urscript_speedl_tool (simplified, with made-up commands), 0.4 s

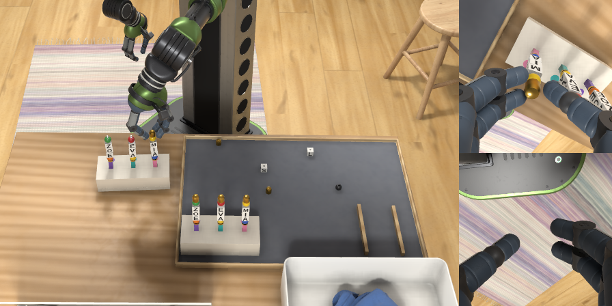R -288 1461 1844, -1 100 0, -62 0 -78, 27, tips 0 -23 145, 12 22 147, -12 22 147. L -161 1114 1110, 1 100 1, -88 1 -47, 14, tips 0 16 145, 12 -15 146, -12 -15 147. Base. Camera 2102, 2 73 68, 100 -2 0

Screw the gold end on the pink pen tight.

right: speedl(in_tool([0.000, 0.000, 0.000, 0.00, 0.00, 0.00]), a=5)
right: rq_move(200)
right: set_thumb([0.000, 0.000, 0.000])
right: set_index([0.000, 0.000, 0.000])
right: set_middle([0.000, 0.000, 0.000])
left: speedl(in_tool([0.003, -0.001, 0.001, 0.01, 0.01, -0.86]), a=5)
left: rq_move(247)
left: set_thumb([0.000, -0.010, 0.000])
left: set_index([0.000, 0.013, 0.000])
left: set_middle([0.000, 0.015, 0.000])
set_base([0.000, 0.000, 0.000])
